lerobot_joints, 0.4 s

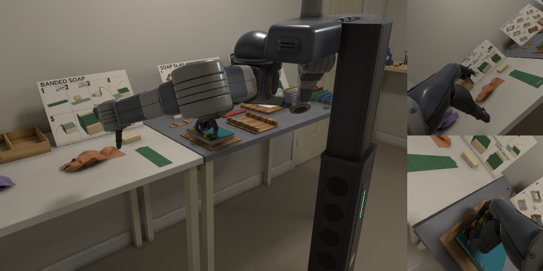R joints 50 44 -93 105 16 -71 48, 490 -109 35, 5 0 -100, 99 13 5, 15, tips 17 26 106, 17 67 108, 6 45 63, -10 41 56, -22 41 51. L joints 98 98 -109 100 0 30 83, 472 362 223, 47 -28 -84, -72 43 -55, 96, tips 15 12 123, 21 -106 124, 4 -106 125, -13 -107 122, -28 -104 102. Torso joints 633. Base. Camera -330 941 583, 58 -73 -38, -79 -62 -2
{"right_j1.pos": 49.7, "right_j2.pos": 44.2, "right_j3.pos": -93.1, "right_j4.pos": 104.7, "right_j5.pos": 15.5, "right_j6.pos": -70.7, "right_j7.pos": 48.2, "right_grip.pos": 16, "right_thumb_x.pos": 17.0, "right_thumb_y.pos": 26.2, "right_thumb_z.pos": 106.2, "right_index_x.pos": 17.4, "right_index_y.pos": 67.2, "right_index_z.pos": 107.9, "right_middle_x.pos": 6.3, "right_middle_y.pos": 44.9, "right_middle_z.pos": 62.7, "right_ring_x.pos": -10.1, "right_ring_y.pos": 41.4, "right_ring_z.pos": 56.2, "right_little_x.pos": -21.8, "right_little_y.pos": 41.3, "right_little_z.pos": 51.1, "left_j1.pos": 98.2, "left_j2.pos": 97.9, "left_j3.pos": -109.3, "left_j4.pos": 100.1, "left_j5.pos": 0.2, "left_j6.pos": 29.5, "left_j7.pos": 83.5, "left_grip.pos": 100, "left_thumb_x.pos": 15.0, "left_thumb_y.pos": 12.0, "left_thumb_z.pos": 123.1, "left_index_x.pos": 21.1, "left_index_y.pos": -105.7, "left_index_z.pos": 124.2, "left_middle_x.pos": 4.0, "left_middle_y.pos": -106.2, "left_middle_z.pos": 125.3, "left_ring_x.pos": -12.5, "left_ring_y.pos": -106.9, "left_ring_z.pos": 121.6, "left_little_x.pos": -28.1, "left_little_y.pos": -104.4, "left_little_z.pos": 102.2, "t1.pos": 632.6, "forward.pos": 0.0, "left.pos": 0.0, "turn_left.pos": 0.0}

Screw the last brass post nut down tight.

{"right_j1.pos": 54.8, "right_j2.pos": 60.5, "right_j3.pos": -99.3, "right_j4.pos": 97.2, "right_j5.pos": 58.1, "right_j6.pos": -45.4, "right_j7.pos": 2.2, "right_grip.pos": 17, "right_thumb_x.pos": 16.7, "right_thumb_y.pos": 25.7, "right_thumb_z.pos": 107.0, "right_index_x.pos": 16.9, "right_index_y.pos": 67.8, "right_index_z.pos": 107.9, "right_middle_x.pos": 6.3, "right_middle_y.pos": 45.0, "right_middle_z.pos": 62.8, "right_ring_x.pos": -10.3, "right_ring_y.pos": 41.3, "right_ring_z.pos": 56.0, "right_little_x.pos": -21.0, "right_little_y.pos": 40.4, "right_little_z.pos": 51.7, "left_j1.pos": 98.2, "left_j2.pos": 97.8, "left_j3.pos": -109.4, "left_j4.pos": 100.1, "left_j5.pos": 0.2, "left_j6.pos": 29.5, "left_j7.pos": 83.4, "left_grip.pos": 100, "left_thumb_x.pos": 15.0, "left_thumb_y.pos": 12.0, "left_thumb_z.pos": 123.1, "left_index_x.pos": 21.1, "left_index_y.pos": -105.7, "left_index_z.pos": 124.2, "left_middle_x.pos": 4.0, "left_middle_y.pos": -106.2, "left_middle_z.pos": 125.3, "left_ring_x.pos": -12.6, "left_ring_y.pos": -106.9, "left_ring_z.pos": 121.6, "left_little_x.pos": -28.2, "left_little_y.pos": -104.4, "left_little_z.pos": 102.2, "t1.pos": 633.3, "forward.pos": -0.1, "left.pos": -0.1, "turn_left.pos": 0.0}
